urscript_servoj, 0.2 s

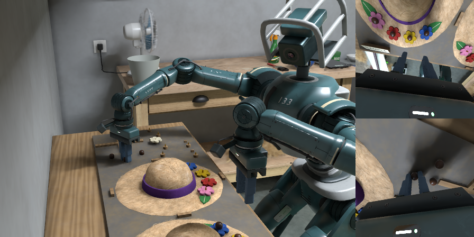R joints 106 26 -119 65 -67 77 2, 587 -206 26, 0 0 -100, 50 -87 0, 18. L joints 108 72 -86 116 -75 105 -135, 374 321 140, 0 -1 -100, -3 -100 1, 40. Torso joints 268. Base. Camera 756 1083 639, -26 -90 -34, -96 28 -2
servoj([1.8492, 0.4510, -2.0787, 1.1260, -1.1695, 1.3454, 0.0409]) # right
rq_move(214) # right
servoj([1.8816, 1.2509, -1.5049, 2.0195, -1.3159, 1.8405, -2.3633]) # left
rq_move(162) # left
set_torso([0.268])
set_base([0.000, 0.000, 0.0000])

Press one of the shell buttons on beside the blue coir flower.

servoj([1.8685, 0.4522, -2.0712, 1.1255, -1.1637, 1.3682, 0.0400]) # right
rq_move(234) # right
set_base([0.000, 0.000, -0.0001])
